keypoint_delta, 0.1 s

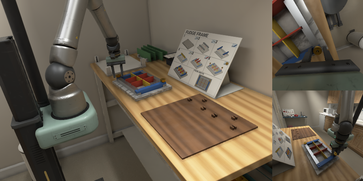R -167 453 1240, 0 100 0, -100 0 -7, 38. Camera 513, -5 42 91, 99 12 0

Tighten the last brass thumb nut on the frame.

R500500499493500525509500475
